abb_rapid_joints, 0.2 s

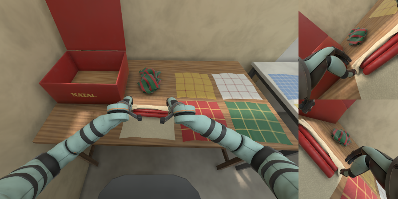R joints 33 34 -47 115 29 -91 86, 485 -106 869, 23 2 -97, 97 8 23, 26, tips 13 20 105, 18 58 105, 4 58 105. L joints 30 26 -41 112 25 -94 83, 494 100 867, 23 -1 -97, -97 2 -23, 26, tips 13 -20 104, 18 -59 105, 3 -58 105. Torso joints 273. Base. Head 0 46. Camera 121 0 1395, 63 0 -78, 0 -100 0
T_ROB_R: MoveAbsJ [33.3,34.4,-46.8,115.2,29.1,-91.3,86.3], vmax, fine, tool0;
T_ROB_R: g_MoveTo 25.6;
T_ROB_R: Set_thumb [12.6,20.1,104.7];
T_ROB_R: Set_index [17.5,58.3,105.2];
T_ROB_R: Set_middle [3.8,58.2,104.8];
T_ROB_L: MoveAbsJ [30.0,26.4,-40.9,112.1,25.3,-94.5,82.5], vmax, fine, tool0;
T_ROB_L: g_MoveTo 26.1;
T_ROB_L: Set_thumb [12.8,-20.0,103.9];
T_ROB_L: Set_index [17.6,-58.9,105.1];
T_ROB_L: Set_middle [3.5,-58.5,105.1];
Set_torso [273.2];
Set_base [0.0,0.0,0.0];
Set_head [-0.1,45.7];

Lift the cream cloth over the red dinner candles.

T_ROB_R: MoveAbsJ [36.4,34.3,-45.7,111.8,35.6,-91.1,83.1], vmax, fine, tool0;
T_ROB_R: g_MoveTo 14.1;
T_ROB_R: Set_thumb [13.6,32.1,101.7];
T_ROB_R: Set_index [17.5,51.4,103.2];
T_ROB_R: Set_middle [3.8,55.2,103.8];
T_ROB_L: MoveAbsJ [32.9,24.7,-38.7,108.4,31.5,-97.0,80.7], vmax, fine, tool0;
T_ROB_L: g_MoveTo 18.6;
T_ROB_L: Set_thumb [12.8,-23.8,103.9];
T_ROB_L: Set_index [17.6,-55.2,105.1];
T_ROB_L: Set_middle [3.5,-54.8,105.1];
Set_base [-0.1,0.1,0.0];
